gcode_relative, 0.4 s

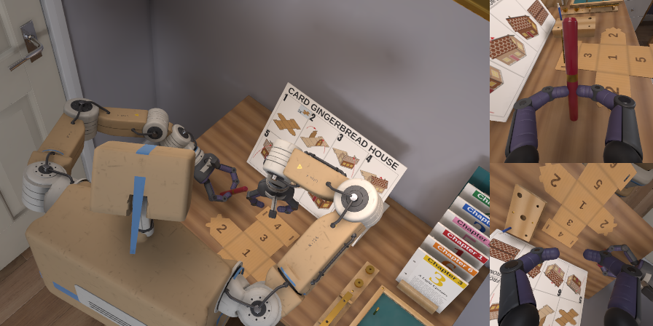R 357 -158 189, 5 4 -100, -30 95 3, 34, tips 0 -25 130, 0 25 130. L 412 -24 69, 2 -83 -56, -100 4 -9, 8, tips 0 15 130, 0 -11 130. Base. Camera -429 -382 1628, 51 20 -84, 47 -88 8

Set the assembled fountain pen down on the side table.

T1 G91 G1 X0.0 Y0.0 Z0.0 A0.0 B0.0 C0.0 S34.0
T2 G91 G1 X5.7 Y22.0 Z-6.8 A16.5 B-1.2 C-3.9 S0.0
